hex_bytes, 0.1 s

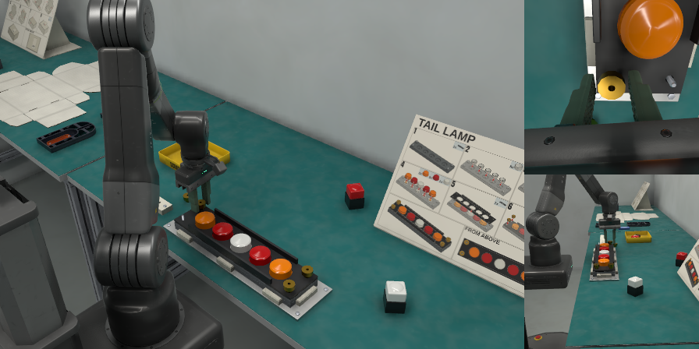R -176 845 1138, 0 100 0, -62 0 -79, 32. Base. Camera 902, -1 55 83, 100 2 0

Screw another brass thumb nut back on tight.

7FF7F67FF802801557B53800800800
